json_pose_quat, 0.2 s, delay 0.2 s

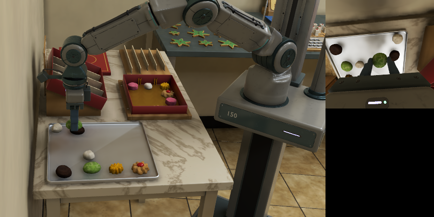R 539 -431 56, 0 0 -100, -78 -63 0, 41. Base. Camera 1488 283 755, -80 -37 -47, -46 88 10
{"arm": {"position": [0.539, -0.431, 0.056], "rotation": [0.001, -0.903, 0.430, 0.000], "gripper": 0.041}, "base": [0.000, 0.000, 0.000]}

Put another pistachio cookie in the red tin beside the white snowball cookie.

{"arm": {"position": [0.441, -0.395, 0.060], "rotation": [0.001, -0.903, 0.430, 0.001], "gripper": 0.039}}
